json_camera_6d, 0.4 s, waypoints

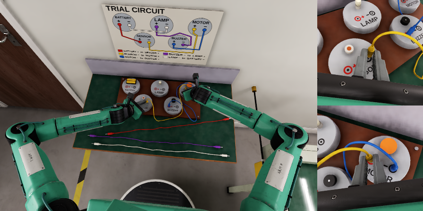R 156 -87 1123, -26 -22 94, 91 -38 17, 11. L -73 -11 1086, 59 -27 76, 69 65 -30, 11. Camera 1047, -1 -42 -91
{"right": {"position": [0.156, -0.087, 1.123], "rotation": [-0.318, -0.901, -0.295, 0.912, -0.376, 0.165], "gripper": 0.011}, "left": {"position": [-0.073, -0.011, 1.086], "rotation": [0.418, -0.707, -0.570, 0.694, 0.653, -0.302], "gripper": 0.011}}

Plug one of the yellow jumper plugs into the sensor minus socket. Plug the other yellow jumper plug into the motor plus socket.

{"right": {"position": [0.156, -0.087, 1.125], "rotation": [-0.319, -0.902, -0.291, 0.911, -0.377, 0.166], "gripper": 0.000}, "left": {"position": [-0.075, -0.010, 1.087], "rotation": [0.423, -0.710, -0.563, 0.694, 0.653, -0.303], "gripper": 0.000}}
